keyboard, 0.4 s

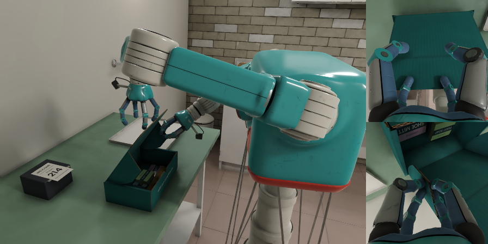R -65 452 920, -80 55 -24, -48 -82 -30, 13, tips 0 -14 122, 9 0 123, 0 13 123, -11 0 123. L -135 338 794, -4 100 1, -42 -2 91, 80, tips 0 46 123, 46 0 123, 0 -47 123, -46 0 123. Base. Camera 605, 1 40 92, 100 -2 0

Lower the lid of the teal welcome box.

R> x13 L> d5 f5 w1
